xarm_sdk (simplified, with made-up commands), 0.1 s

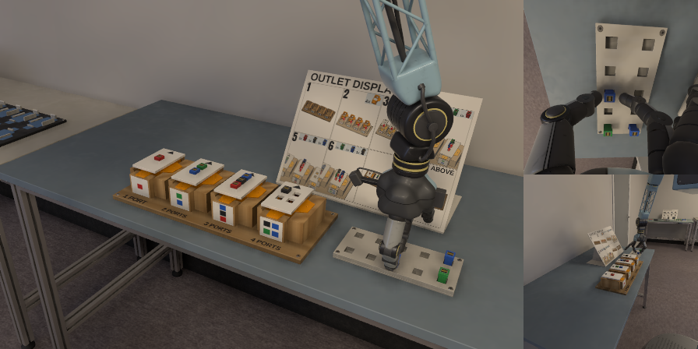R 595 -487 43, 4 2 -100, 97 22 5, 29, tips 0 -27 176, 30 124 157, 0 25 178, -30 124 157. Camera -120 -791 577, 66 60 -46, 68 -74 1
arm.set_servo_cartesian([595.3, -487.5, 42.6, 177.4, -0.3, 102.9])
arm.set_gripper_position(160)
arm.move_thumb(0.0, -27.1, 175.7)
arm.move_index(30.3, 124.3, 157.0)
arm.move_middle(0.0, 24.8, 177.8)
arm.move_ring(-30.3, 124.3, 157.2)

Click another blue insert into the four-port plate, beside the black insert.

arm.set_servo_cartesian([595.7, -487.0, 38.5, 177.0, -0.1, 102.9])
arm.set_gripper_position(162)
arm.move_thumb(0.0, -27.3, 175.6)
arm.move_index(30.3, 123.9, 157.2)
arm.move_middle(0.0, 25.4, 178.2)
arm.move_ring(-30.3, 124.3, 157.1)
